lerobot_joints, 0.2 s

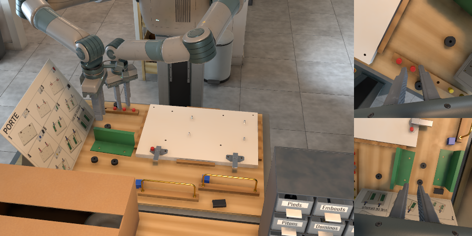R joints 103 32 -104 91 -79 83 -33, 656 -180 1011, 0 0 -100, 100 0 0, 21. L joints 88 -9 -106 102 -95 75 -29, 404 -172 858, 0 0 -100, 63 -77 0, 27. Torso joints 715. Base. Camera 1726 241 1935, -76 -11 -65, -14 99 -1
{"right_j1.pos": 103.1, "right_j2.pos": 32.0, "right_j3.pos": -104.1, "right_j4.pos": 91.1, "right_j5.pos": -79.3, "right_j6.pos": 83.1, "right_j7.pos": -33.0, "right_grip.pos": 16, "left_j1.pos": 88.4, "left_j2.pos": -8.8, "left_j3.pos": -106.1, "left_j4.pos": 101.8, "left_j5.pos": -95.0, "left_j6.pos": 74.9, "left_j7.pos": -29.3, "left_grip.pos": 21, "t1.pos": 715.0, "forward.pos": 0.0, "left.pos": 0.0, "turn_left.pos": 0.0}

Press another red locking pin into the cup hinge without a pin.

{"right_j1.pos": 103.1, "right_j2.pos": 32.1, "right_j3.pos": -104.1, "right_j4.pos": 91.1, "right_j5.pos": -79.3, "right_j6.pos": 83.1, "right_j7.pos": -33.0, "right_grip.pos": 16, "left_j1.pos": 86.8, "left_j2.pos": -9.0, "left_j3.pos": -107.2, "left_j4.pos": 101.2, "left_j5.pos": -96.7, "left_j6.pos": 74.1, "left_j7.pos": -23.7, "left_grip.pos": 21, "t1.pos": 715.0, "forward.pos": 0.0, "left.pos": 0.0, "turn_left.pos": 0.0}
